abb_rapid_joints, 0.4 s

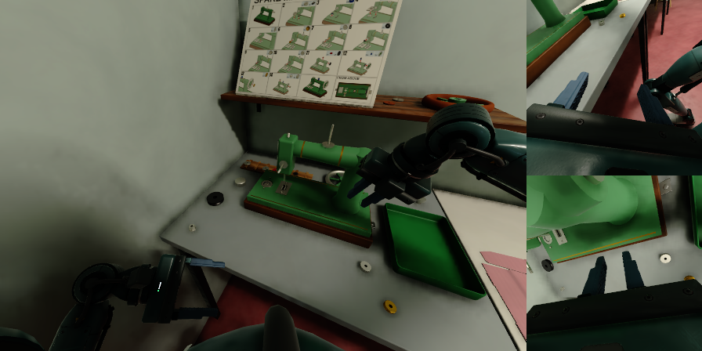R joints 77 59 -60 122 -95 89 87, 436 -198 966, 31 23 -92, -39 -85 -35, 26. L joints -21 13 14 134 -92 91 -94, 272 121 833, 15 -93 -33, -88 2 -47, 76. Torso joints 310. Base. Head 4 36. Camera 116 6 1253, 80 6 -59, 7 -100 0
T_ROB_R: MoveAbsJ [76.7,59.3,-59.5,122.4,-95.2,88.7,87.3], vmax, fine, tool0;
T_ROB_R: g_MoveTo 25.7;
T_ROB_L: MoveAbsJ [-21.4,12.7,14.2,133.6,-92.5,90.7,-94.4], vmax, fine, tool0;
T_ROB_L: g_MoveTo 76.0;
Set_torso [310.2];
Set_base [0.0,0.0,0.0];
Set_head [4.1,36.3];

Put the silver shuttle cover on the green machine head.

T_ROB_R: MoveAbsJ [73.8,63.7,-61.3,124.0,-102.1,86.8,84.1], vmax, fine, tool0;
T_ROB_L: MoveAbsJ [-21.4,12.7,14.2,133.5,-92.5,90.7,-94.5], vmax, fine, tool0;
